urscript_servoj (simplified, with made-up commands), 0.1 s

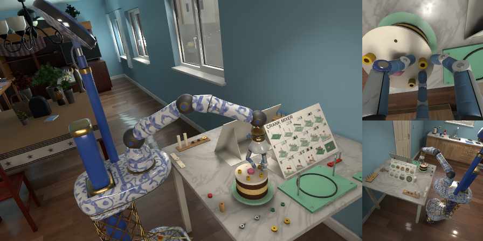R joints 32 56 -11 56 10 68 -1, 549 -371 149, 1 0 -100, 76 -65 1, 32, tips 0 -24 147, 21 12 147, -20 12 147. Torso joints 585. Base. Camera -99 -1115 876, 33 85 -41, 89 -42 -16
servoj([0.5652, 0.9714, -0.1843, 0.9860, 0.1701, 1.1869, -0.0233])
rq_move(198)
set_thumb([0.000, -0.024, 0.147])
set_index([0.021, 0.012, 0.147])
set_middle([-0.020, 0.012, 0.147])
set_torso([0.585])
set_base([0.000, 0.000, 0.0000])

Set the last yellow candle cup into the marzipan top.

servoj([0.5620, 0.9425, -0.1867, 0.9816, 0.1665, 1.2196, -0.0193])
rq_move(197)
set_middle([-0.021, 0.012, 0.147])
